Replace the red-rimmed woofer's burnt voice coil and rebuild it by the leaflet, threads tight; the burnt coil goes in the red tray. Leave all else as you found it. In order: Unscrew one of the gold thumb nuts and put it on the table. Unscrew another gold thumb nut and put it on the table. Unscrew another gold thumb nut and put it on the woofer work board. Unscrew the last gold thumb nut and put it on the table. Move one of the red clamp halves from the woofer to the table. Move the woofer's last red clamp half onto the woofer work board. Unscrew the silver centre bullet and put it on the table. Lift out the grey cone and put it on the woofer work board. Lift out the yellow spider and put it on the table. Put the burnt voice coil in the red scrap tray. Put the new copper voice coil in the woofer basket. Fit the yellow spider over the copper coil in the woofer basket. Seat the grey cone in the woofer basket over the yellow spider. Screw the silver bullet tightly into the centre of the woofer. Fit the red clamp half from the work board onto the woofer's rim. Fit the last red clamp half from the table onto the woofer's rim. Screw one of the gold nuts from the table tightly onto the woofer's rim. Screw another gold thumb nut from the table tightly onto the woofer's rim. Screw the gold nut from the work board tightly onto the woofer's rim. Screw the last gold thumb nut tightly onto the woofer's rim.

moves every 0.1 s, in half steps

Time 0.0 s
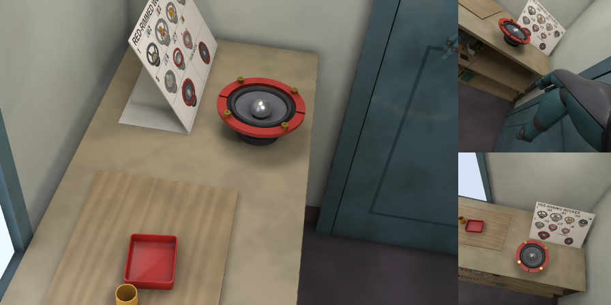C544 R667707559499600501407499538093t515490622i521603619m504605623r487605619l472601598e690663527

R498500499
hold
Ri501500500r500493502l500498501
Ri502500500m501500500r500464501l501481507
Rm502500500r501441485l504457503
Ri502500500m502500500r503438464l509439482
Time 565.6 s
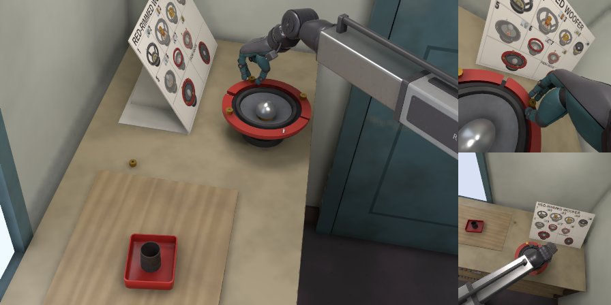C544 R533732565502600500416502553022t515529622i524566623m507566622r492532578l482532571e571679532

R501500503498386504500
R499500502496388503500
R499500502495390502500
R498500504496422503500
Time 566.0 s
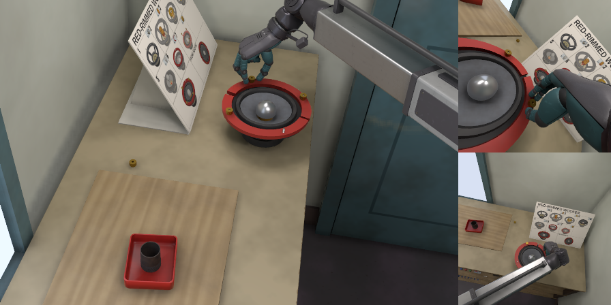C544 R533732565501600501404501473022t515529622i524566623m507566622r492532578l482532571e570680554

R499500502497466501500
hold
hold
Ri500501500m500501500
Rt500504500i500498500m500497500
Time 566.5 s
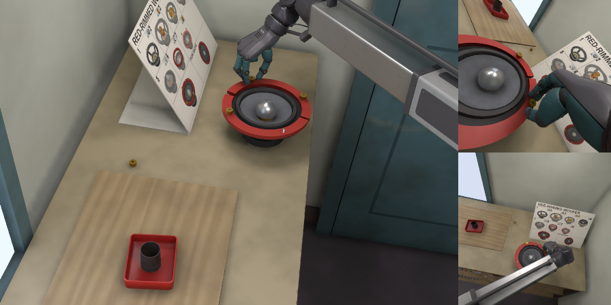C544 R533733566500600500409500459022t515529622i524566623m507566622r492532578l482532571e569680558

Rt500505500i500497500
hold
Rt500504500i500496500m500496501
Ri500496500
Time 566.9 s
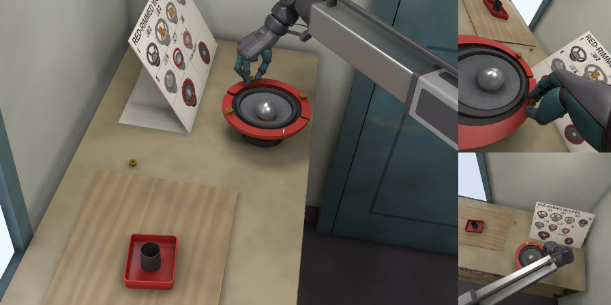C544 R533733566500600500409500459015t515533622i524563623m507563622r492532578l482532571e569680558

Rt500499500m500496501
Rt501505498i500499500m500498499r500500499
Rt502514495i499496499m499494497r500499496l501500497
Rt503522491i498492498m499491495l502499496
Rt503522491i498491498m499490495r500499496
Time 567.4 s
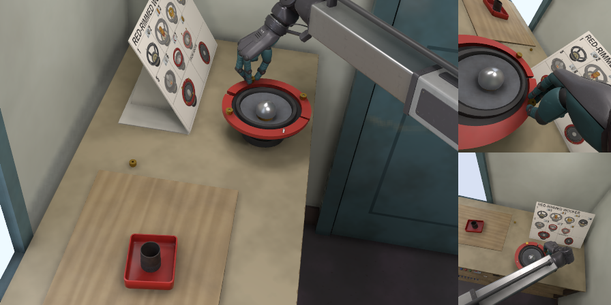C544 R533733566500600500409500459010t515535621i523560622m506561623r492531576l482532568e569680558

R497500501500532500500t501517493i499492498m500491496r500499496l502499496
R496500500500578500500t500514495i499494499m500492497r500499496l501499496
R498498499503604499500t500516494i499494499m500492497r500499496l501499496
R498500499503610499500t501519492i499494498m499491496r500499496l501499496
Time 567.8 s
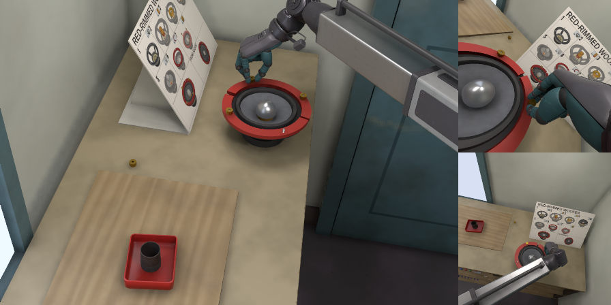C544 R533732565501600499400501506010t514535622i523559622m507561623r492530572l483530563e573680546

R498500499503610499500m499490495r500499496l501500497
R498500499503610499500t503517493m499490496r500499496l501500497
R498500499504610500500t504520492i498493498m499489495r500499496
R498498499504608500500t504520491i498492498m499488495r500499496l500501498
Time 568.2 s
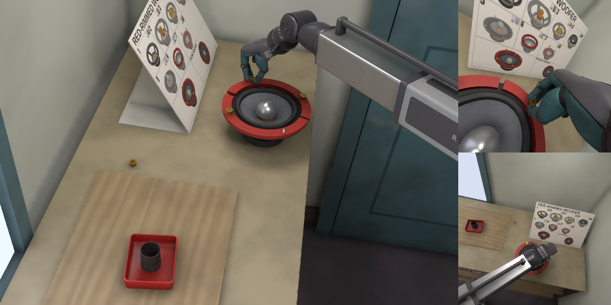C544 R533733565500600498437501578008t513536621i524559622m506561623r492529568l484530559e568680526

R497500501503606499500r500500496
R498500504504608497500t504519492l500501499
R498500504502612496500
R499500502502612496500t504517493i499493498m500491496r499500497l500500499
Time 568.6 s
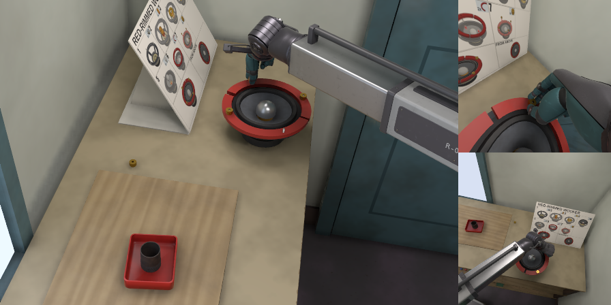C544 R533733565499600499513501599008t514537621i524559622m505560622r492529565l483531557e550680519

R499500502502612496500t503514494i499495498m500493496
R499500502502612496500t503511496i499496499m500494498
R499500502500582496500t501506498i499498499m500497499r500501500
R499498502500538496500t499500500i500499500m500500501r501500501
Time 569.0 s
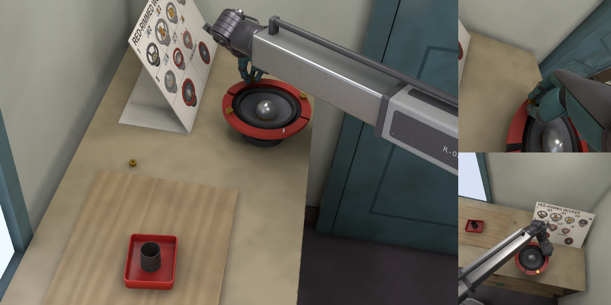C544 R532733565499600501577500564009t514536621i524560622m505561623r492528564l483531556e531680526

Rt500499500i500501500
R502500501m500500499
R500500500498500499500t501500499m500501499l500500501
R500500500t501499499i500502500m500502499
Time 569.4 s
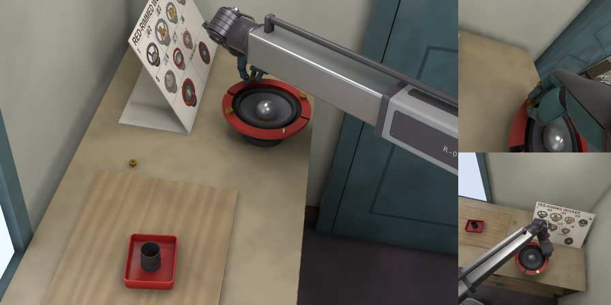C544 R533733565500600500580500560012t513534622i524561622m505561623r493528565l483531556e530680527

Rt501495500i500506501m500505500r499500501l500500502
Rt501494500i500506501m500505500r499500503l501499505
Rm501503501r499502509l500501508
Rt501498500i500501500m501501500l500501506
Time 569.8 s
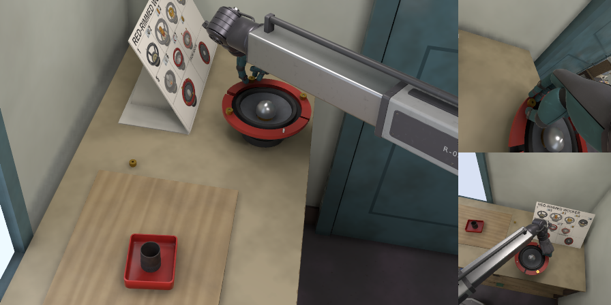C544 R533733565500600500580500560022t514529621i524566623m505566622r492528567l483530559e530680528

R500500500500470500500r500501505l500501504
R500500500500426500500t500500501r500501503l500501506
R501498498498400499500r500501504l500501506
R501498498497390501500l500501502
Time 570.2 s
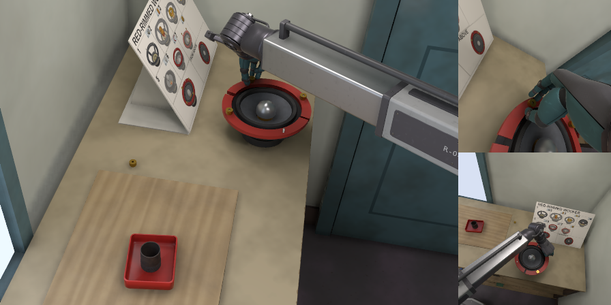C544 R533733565501600499545500589023t515528622i524566623m506566622r492531576l482531568e540680521

R503498499499388502500l500501502
R503500499501388503500l500501502
R503500499501390503500
R502498501499392502500
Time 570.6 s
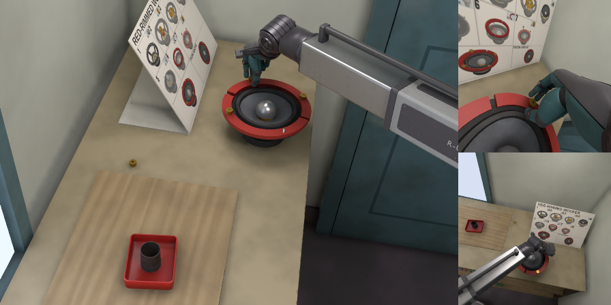C544 R533733565501600499474501597023t515528622i524566623m506566622r492531578l482532570e561680521

R502498501498392504500
R501498503498392504500
R501500503498388504500
R499500502496388503500
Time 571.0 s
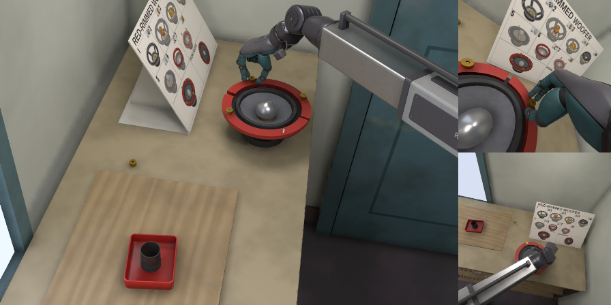C544 R533732565502600500412501548023t515528622i524566623m506566622r492531578l482532570e572679536

R498500504496388503500
R498502504496388503500
R499500502496414503500
R499498502497456501500
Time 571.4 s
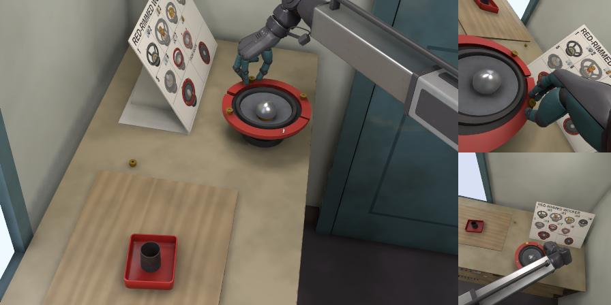C544 R533733566500600501407500464023t515528622i524566623m506566622r492531578l482532570e569680556

hold
hold
Rt500503500i500498500m500499501
Rt500506500i500494500m500496501
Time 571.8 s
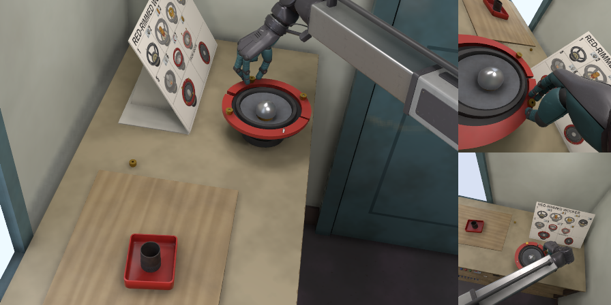C544 R533732566500600500409500459021t515529622i524566623m506566623r492531578l482532570e569680558

Rm500496500
Rt500505500i500495499m500494500
Rt501504499i499499500m500497499
Rt501512496i499495499m500494498r500499497l500499498
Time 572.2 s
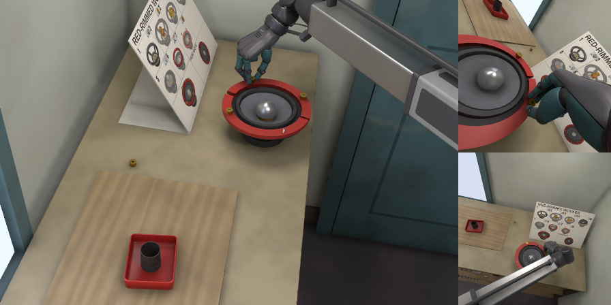C544 R533732566500600500409500459012t515534622i524561623m506561623r492531578l482532570e569680558

Rt502518492i498492498m500492496r500499496l501499496
Rt502519492i499490498m499492496
R498500499500508500500t503519492i498489497m499490496r500499496l502500496
R498500499500546500500t503519492r500499496l501500496
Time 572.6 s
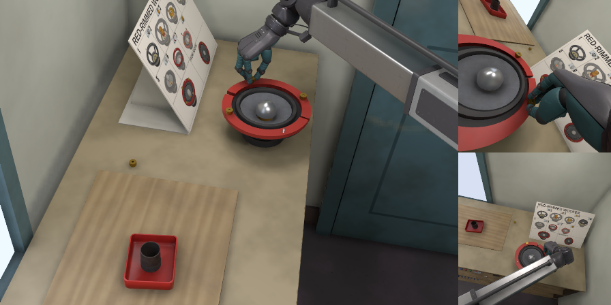C544 R533733566500600500408500461008t515536622i524559622m506559622r492530575l483531566e569680558

R498500499500588500500i498491497r500499496
R499500497503606499500t502518493i499492498m500493497r500499496l501499496
R499500497503610499500t502516493i499493498m500494497r500499496l501500496
R498500499503610499500t502517493i498492498m500493497r500499496
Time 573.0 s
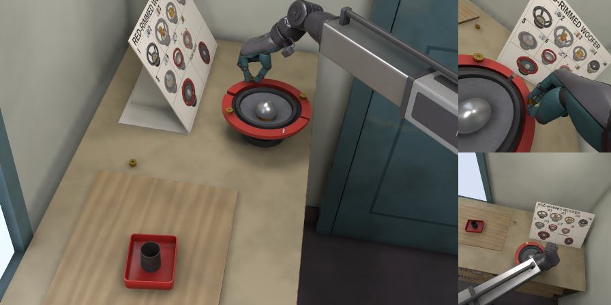C544 R533733565501600499409501542008t515536622i524559622m506560622r492529570l484531560e573680539

R498500499503610499500t502515494i498493498m500493497r500499496l500500497
R498500499503610499500t501513496i499494499m500494498r500499496l500500497
R498500499503608499500t501511496i499495499m500495498r500500496l500500498
R498500499504610497500t501510496
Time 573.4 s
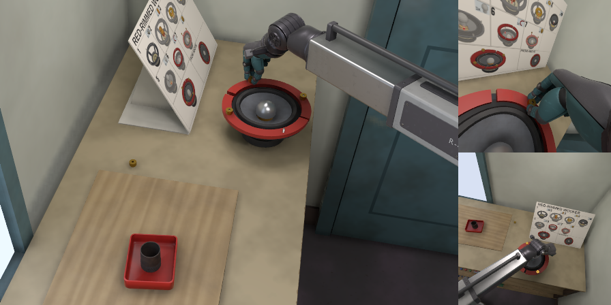C544 R533733565499600498469502595009t514536622i524559622m506560623r492528565l483531557e563680522

R497500501504608497500t502508497i499497499m500496498r500501498
R497500501504610497500t502507498m500497499r500501498l500500501
R499500502502612496500m500496498
R499502502502614496500t502510497i499496499m500495498
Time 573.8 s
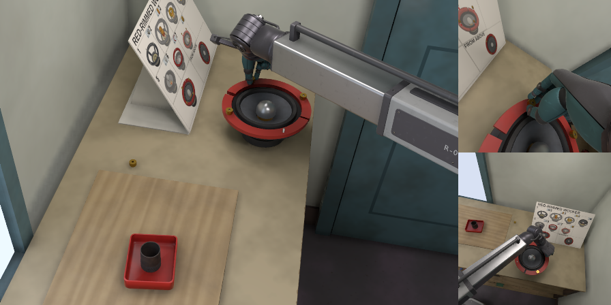C544 R533733565498600499549501587010t515535622i524559622m506560623r492529564l483531557e543680520

R497502501502606496500t501508497m500496498
R497500501500568496500t500503499i500499500m500499500r500500499
R499500502499526497500t500499500i500501500m500501500r500500501l501500500
R500500500499506497500r500500501l501500500
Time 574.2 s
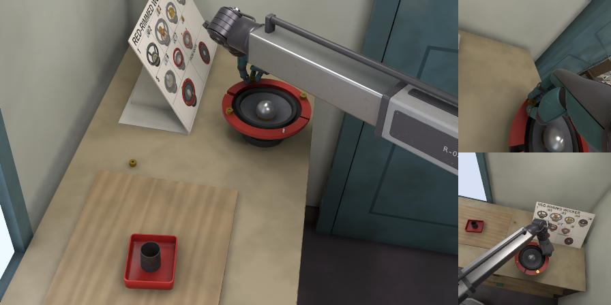C544 R533733565499600500580500560011t514534622i524560622m507561623r493529565l483531557e531680527

Rt501499500i500501500m500501500r499500500l500500499
Rt501499500i500501500m500501500r500500499l499500500
Rt501497500i500503501m500503500l499500500
Rt500495500i500507500m500506500r500500503l500500504
Rt500496500i500506500m500505500r500499505l500500505
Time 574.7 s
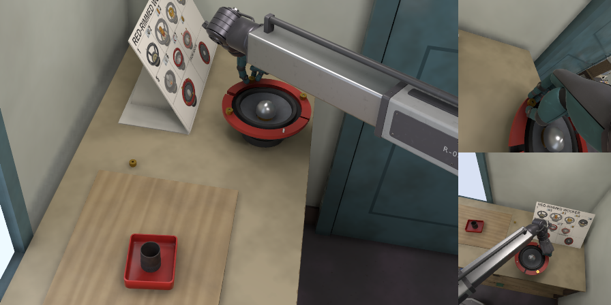C544 R533733565500600500580500560016t515532622i524563623m507563623r492529565l482531556e530681527

Ri500503500m500502500r499501509l500500507
Rl500501509
Rr499503507l500501509
R500500500500494500500
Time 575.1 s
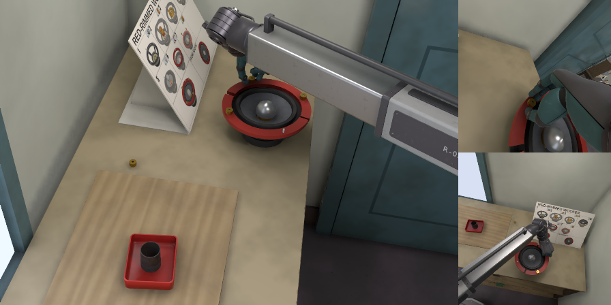C544 R533733565500600500580500560023t514529622i524567623m507566623r492530575l482532566e530681527

R500500500500458500500
R500500500497416501500r500500501l500501502
R503498499497394501500
R503498499500390500500
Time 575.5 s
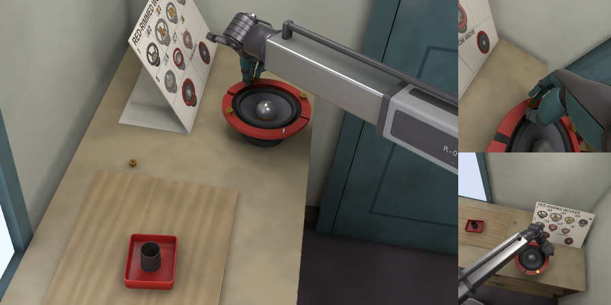C544 R533733565501600499539501592023t514529622i524567623m507566623r491531578l482532570e542680521

R501498498499388502500l500500501
R501498498499388502500
R502498501501390503500
R502498501500392504500
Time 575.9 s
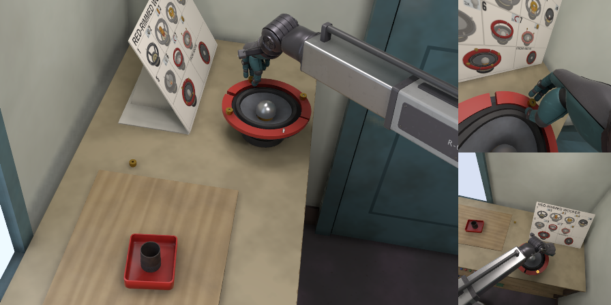C544 R533732565502600499468501595023t514529622i524567623m507566623r491531578l482532570e562679522

R502500501498392504500
R501500503498390504500
R500500504496390503500
R500500504496386503500
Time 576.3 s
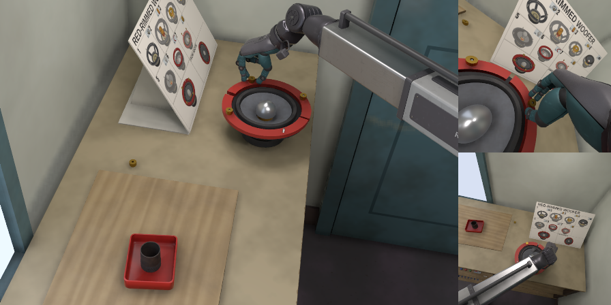C544 R533732565502600500410501543023t514529622i524567623m507566623r491531578l482532570e573679538

R499500502496386503500
R499500502496390503500
R498500504496426503500
R499498502497470501500
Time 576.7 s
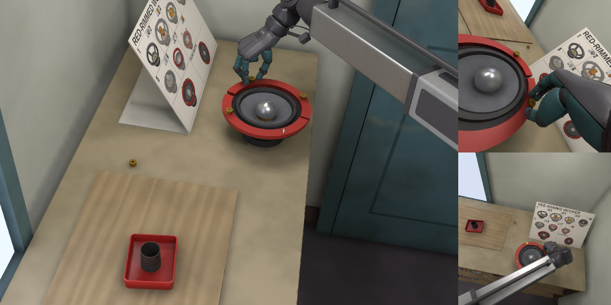C544 R533733566500600501408500461023t514529622i524567623m507566623r491531578l482532570e569680557

hold
hold
Rt501501500i500498500m500499500
Rt501505500i500495500m500496500
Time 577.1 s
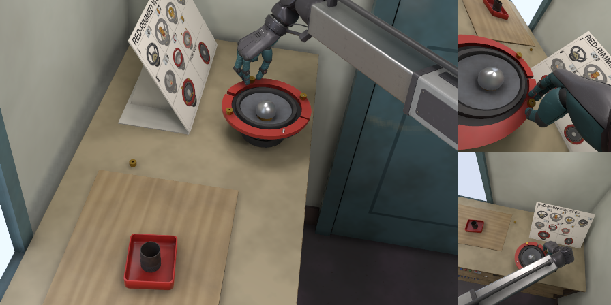C544 R533732566500600500409500459023t515529622i524567623m507566623r491531578l482532570e569680558

Ri500494499m500495500
Rt500505500i500494499m500495500
Rt500501500i499500500m500499500
Rt500508497i499497500m500497499r500500498l501500499
Rt502516493i498493498m499493496r500499496l501499496
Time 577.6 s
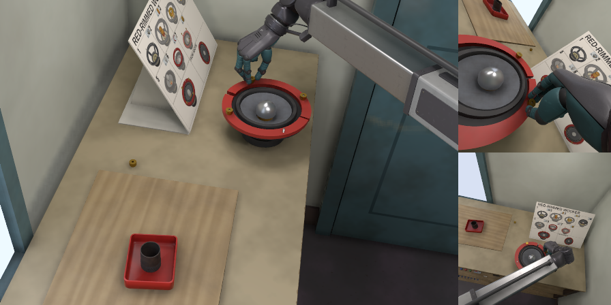C544 R533732566500600500409500459013t515533622i524562623m507562623r491531578l482532570e569680558

Rt502521490i498489497m499490495l502499496
R497500501500502500500t502519491r500499496l502499496
R498500499500536500500t501519492m500490496r500499496l502500496
R498500499500582500500r500499496l501499496
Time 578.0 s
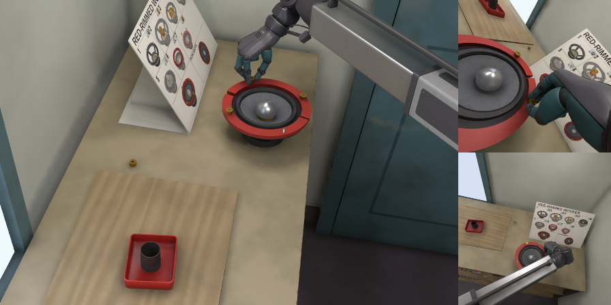C544 R533733566500600500407500463009t517536621i523560622m506560622r492530575l483531565e570680556

R499500497503606499500r500499496l501499496
R498500499503610499500r500499496l500499496
R498500499503612499500
R498500499503610499500r500499496
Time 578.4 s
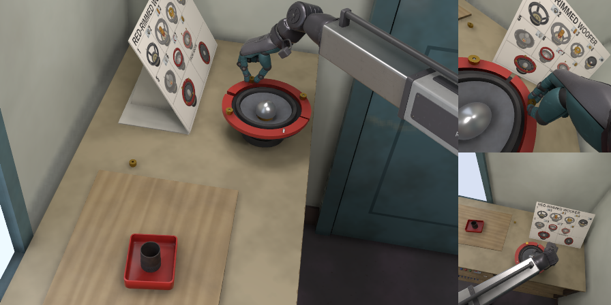C544 R533733565501600499408501539009t514536621i523559622m507561622r492529570l484530560e572680534

R498500499503608499500r500499496l500501498
R498500499504608500500
R497500501505608498500t504518492r500500496
R499500502504612497500
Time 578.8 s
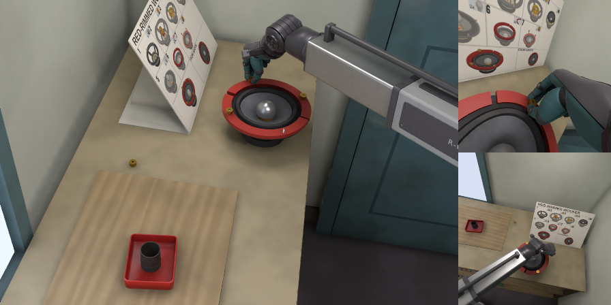C544 R533733565500600499474501597008t514536621i523559622m507561622r492528566l483531557e560680520

R499500502503612499500
R499500502502612496500
R499500502502612496500
R499500502502610496500t504516494m499491496r500500498
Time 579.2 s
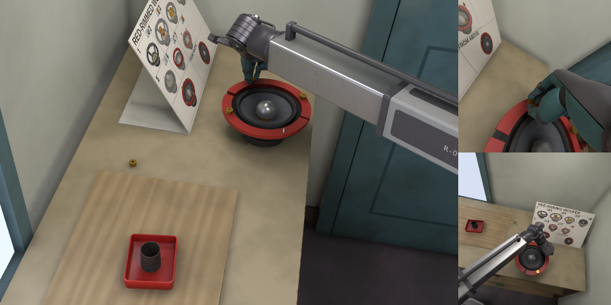C544 R533733565499600499545501589008t514536621i523559622m507561622r492528566l483531557e539680522

R499500502501578498500t502508497i499496499m499496498r500500499
R499500502499534497500t499500500i500501500m500501500r500500501
R500500500499508497500t500499500r500500501
Ri500501500m501501500r499500500
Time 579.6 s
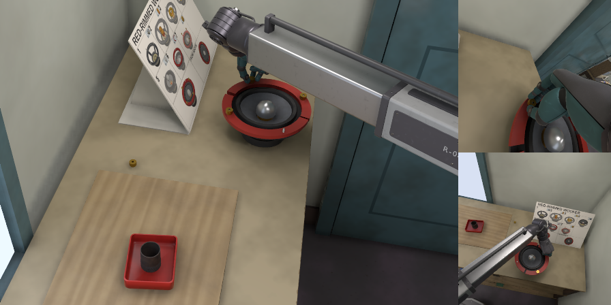C544 R532733565500600500580500560011t514535621i523560622m506562622r492528566l483531557e530681527

Rt501500500i500501500r500500499
R500500500t501499500i500502500m500502500
Rt501497500i500504500m500503500
Rt500497499m500503500
Rt500497500i500502500r500500501l500500501
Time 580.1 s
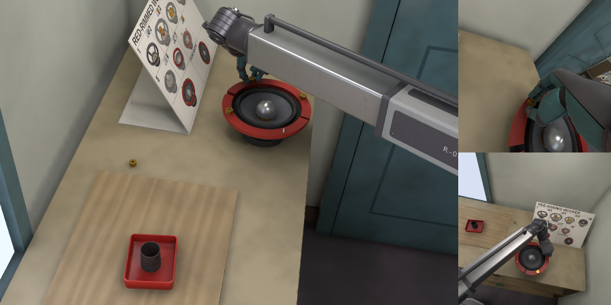C544 R533733565500600500580500560018t514532621i523564622m507565622r492528566l483531557e530681527

Rt500497500r500502505l499501505
R500500500500468500500i500501500r500501506l499500505
R500500500497422501500t501498501r500500505l499501509
R503498499497396501500i500501501r499502507
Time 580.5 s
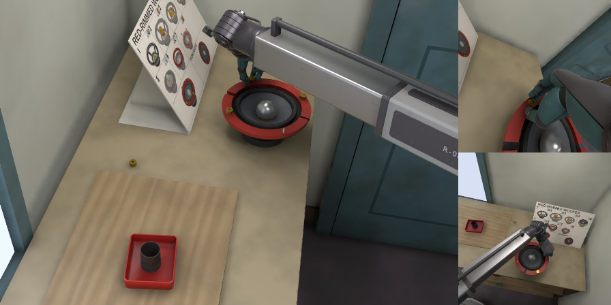C544 R532733565500600499561501579021t514529621i523565622m507566622r492529572l482531563e536680523

R503498499500388500500i500501501l500501506
R501498498500388500500r499501503l500501502
R501498498499388502500r500501502l500501502
R503498499498390504500l500501502
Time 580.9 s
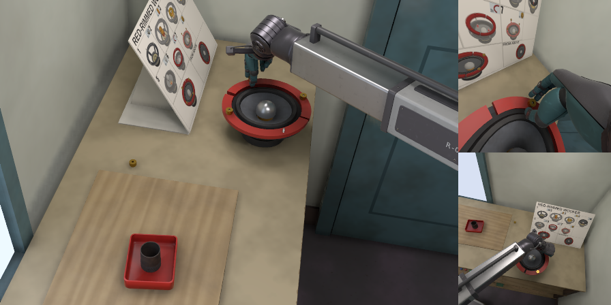C544 R533733565502600499482501598023t515528622i523566623m507566622r491531577l482532568e557680520

R502498501500394504500l500500503
R501498503500392504500
R501500503498390504500
R501500503496388503500
